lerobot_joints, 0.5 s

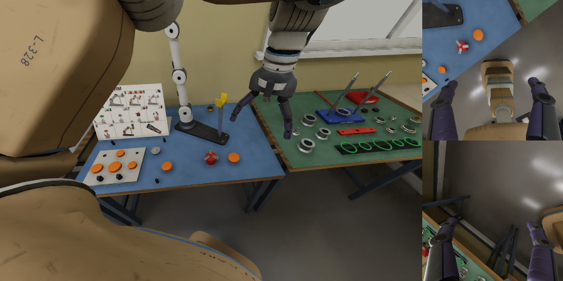R joints 45 100 -47 105 -66 -6 -51, 330 -616 194, 36 -16 -92, -79 47 -39, 126, tips 0 -74 146, 0 74 147. L joints 133 -10 -114 64 -84 50 -113, 406 56 361, 0 0 -100, 0 -100 0, 126, tips 0 75 146, 0 -74 147. Torso joints 494. Base. Head 28 47. Camera 91 33 611, 60 32 -73, 47 -88 0
{"right_j1.pos": 45.1, "right_j2.pos": 100.1, "right_j3.pos": -46.9, "right_j4.pos": 105.4, "right_j5.pos": -65.7, "right_j6.pos": -6.3, "right_j7.pos": -51.4, "right_grip.pos": 100, "right_thumb_x.pos": 0.0, "right_thumb_y.pos": -74.5, "right_thumb_z.pos": 146.1, "right_index_x.pos": 0.0, "right_index_y.pos": 73.8, "right_index_z.pos": 146.7, "left_j1.pos": 133.0, "left_j2.pos": -9.6, "left_j3.pos": -114.0, "left_j4.pos": 63.5, "left_j5.pos": -83.6, "left_j6.pos": 50.1, "left_j7.pos": -113.1, "left_grip.pos": 100, "left_thumb_x.pos": 0.0, "left_thumb_y.pos": 74.6, "left_thumb_z.pos": 146.0, "left_index_x.pos": 0.0, "left_index_y.pos": -74.1, "left_index_z.pos": 146.5, "t1.pos": 493.6, "forward.pos": 0.0, "left.pos": 0.0, "turn_left.pos": 0.0, "pan.pos": 28.0, "tilt.pos": 46.9}

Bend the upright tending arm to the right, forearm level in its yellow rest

{"right_j1.pos": 63.2, "right_j2.pos": 81.6, "right_j3.pos": -74.0, "right_j4.pos": 105.2, "right_j5.pos": -61.9, "right_j6.pos": -31.9, "right_j7.pos": -90.0, "right_grip.pos": 100, "right_thumb_x.pos": 0.0, "right_thumb_y.pos": -74.4, "right_thumb_z.pos": 146.1, "right_index_x.pos": 0.0, "right_index_y.pos": 73.6, "right_index_z.pos": 146.8, "left_j1.pos": 133.0, "left_j2.pos": -9.6, "left_j3.pos": -113.8, "left_j4.pos": 63.6, "left_j5.pos": -83.7, "left_j6.pos": 50.0, "left_j7.pos": -113.0, "left_grip.pos": 100, "left_thumb_x.pos": 0.0, "left_thumb_y.pos": 74.6, "left_thumb_z.pos": 146.0, "left_index_x.pos": 0.0, "left_index_y.pos": -74.1, "left_index_z.pos": 146.5, "t1.pos": 493.7, "forward.pos": 0.0, "left.pos": 0.0, "turn_left.pos": 0.0, "pan.pos": 27.9, "tilt.pos": 47.0}
